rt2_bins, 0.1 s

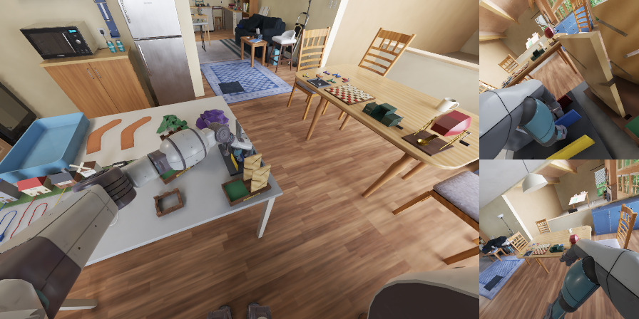R 338 -593 608, 73 31 -61, 36 -93 -5, 119, tips 21 -14 152, 30 130 154, 6 130 155. L 738 -75 55, 9 -2 -100, -28 96 -5, 18, tips 21 -39 153, 30 -77 155, 5 -78 154. Base. Head -4 48. Camera 127 -6 731, 66 -5 -75, -8 -100 0

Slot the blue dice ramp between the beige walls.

0 128 128 128 128 128 128 0 128 128 128 128 128 128 128 128 128 128 128 128 128 128 128 216 128 127 128 128 129 128 128 128 128 128 128 128 128 128
